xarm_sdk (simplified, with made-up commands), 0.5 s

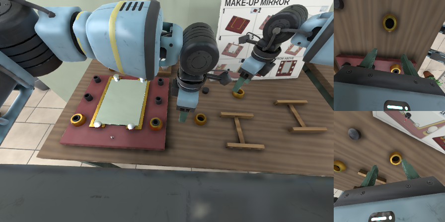R 559 -277 871, -1 1 -100, 66 -75 -1, 67. L 428 -46 883, 0 1 -100, -99 15 0, 67. Base. Camera 202 2 1234, 52 2 -85, 4 -100 0
right.set_servo_cartesian([558.8, -276.9, 871.0, -179.3, 0.2, 41.1])
right.set_gripper_position(514)
left.set_servo_cartesian([427.9, -45.9, 883.3, -180.0, 0.6, -98.5])
left.set_gripper_position(516)
base.move(0.0, 0.0, 0.0)

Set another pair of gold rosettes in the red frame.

right.set_servo_cartesian([568.6, -295.2, 846.5, -179.8, 0.2, 39.6])
left.set_servo_cartesian([434.4, -117.9, 848.2, -179.9, 0.1, -91.9])
base.move(0.0, 0.1, 0.0)
